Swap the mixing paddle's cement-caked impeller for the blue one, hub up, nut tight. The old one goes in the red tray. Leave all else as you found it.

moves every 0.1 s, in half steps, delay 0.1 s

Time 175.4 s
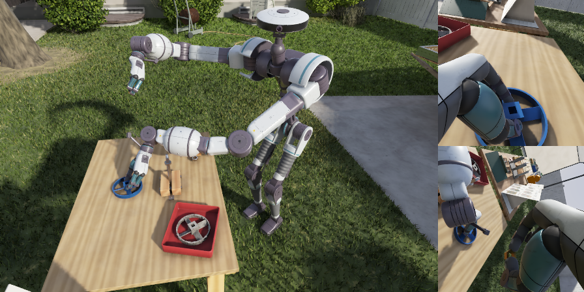C536 R393632546450582472538491408004t525539633i528572636m509556578e443623684 L394716477441577474459499591013t521466652i523419654m509446590e527676501

L500488500t502480495m500500496e498490493
L500470500m500500496e496474480
L500456500m500500496e492462472
L500456500t502481495m500500496e492458469
L500468500e493468478
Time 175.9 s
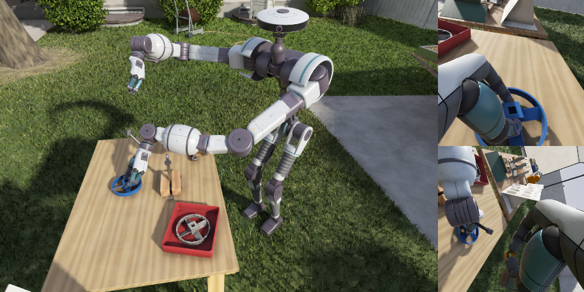C536 R393632546450582472538491408004t525539633i528572636m509556578e443623684 L393709477441576474459499591013t521466653i523419654m509446584e526670497

L501482498m500500496e496482489
Le498494496
hold
Lm500498498
L500494500
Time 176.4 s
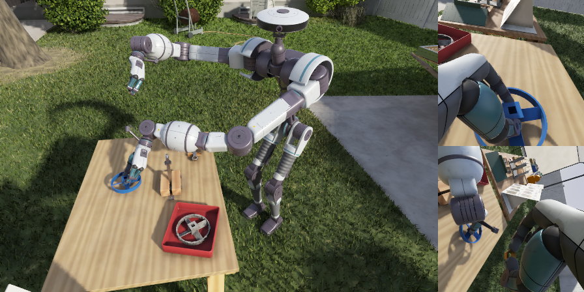C536 R393633546450582472538491408004t525539633i528572636m509556578e443623684 L394707477441577474459499591013t521466653i523419654m509446580e526668495

L503476500
L510456501500502500500
L523428501500504500500
L540412500500508500500e530482444
L554400499500510500500e538478432
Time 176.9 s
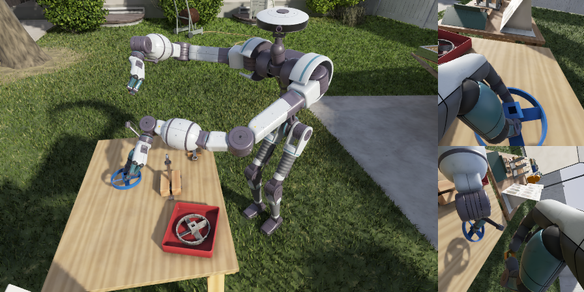C536 R393632546450582472538491408004t525539633i528572636m509556578e443623685 L398695477440576476462500592014t521466653i523419654m509444579e529665488

L559398499500510500500e541478432
L560398501501510498500e538478438
L560398501501512498500e537474442
L570404502501512498500e545476442
L582418503501512498500e554484441
